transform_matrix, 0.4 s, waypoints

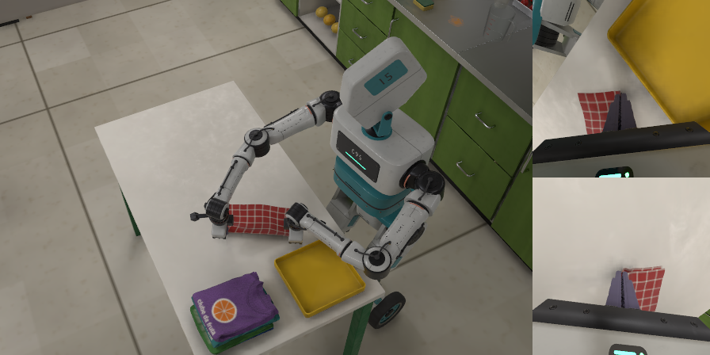R 566 -211 821, -21 -23 -95, -63 -71 31, 3. L 369 -35 822, -20 -24 -95, 63 72 -31, 2. Base. Camera 1140 836 2557, -38 -52 -77, -80 60 -1
right matrix: 0.748 -0.629 -0.210 0.566 -0.664 -0.711 -0.232 -0.211 -0.003 0.314 -0.950 0.821; gripper: 0.003
left matrix: -0.754 0.625 -0.202 0.369 0.657 0.716 -0.236 -0.035 -0.003 -0.311 -0.951 0.822; gripper: 0.002
base: 0.000 0.000 0.000

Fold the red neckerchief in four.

right matrix: 0.750 -0.629 -0.205 0.568 -0.662 -0.712 -0.234 -0.211 0.001 0.311 -0.950 0.820; gripper: 0.006
left matrix: -0.754 0.624 -0.207 0.369 0.657 0.717 -0.232 -0.034 0.004 -0.311 -0.950 0.821; gripper: 0.000
